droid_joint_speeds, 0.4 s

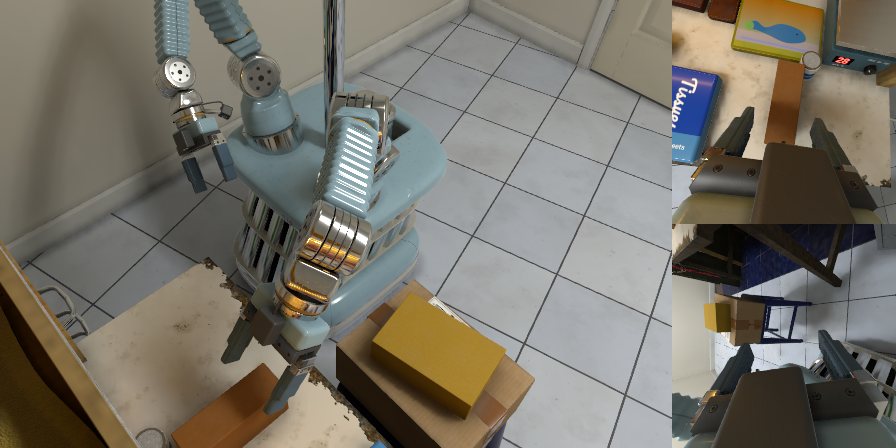R joints 15 7 48 134 32 20 -15, 364 59 697, 19 71 -68, 36 -69 -63, 94. L joints 4 25 -40 48 25 70 -43, 602 533 861, 62 -1 -79, -1 -100 0, 81. Torso joints 241. Camera 743 838 1562, -43 -47 -77, -73 68 0

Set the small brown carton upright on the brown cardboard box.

[0.00, 0.00, 0.00, 0.00, 0.00, 0.00, 0.00, 0.00, 0.01, 0.03, 0.01, 0.00, 0.01, -0.02, 0.00, 0.17, 0.000]
